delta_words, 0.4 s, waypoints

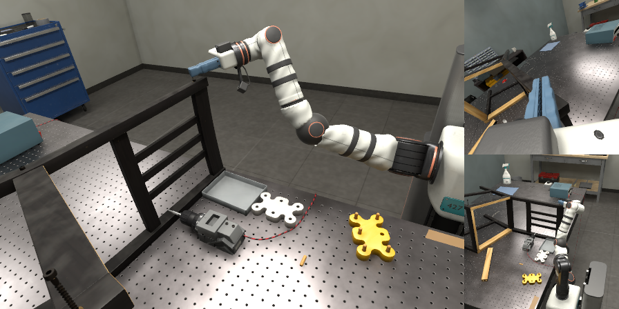R -129 271 803, -93 15 -35, -33 13 93, 3. Camera 627, -5 56 82, 100 10 0

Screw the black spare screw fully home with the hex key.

R up 5 near 1 tipaway 0 close 3
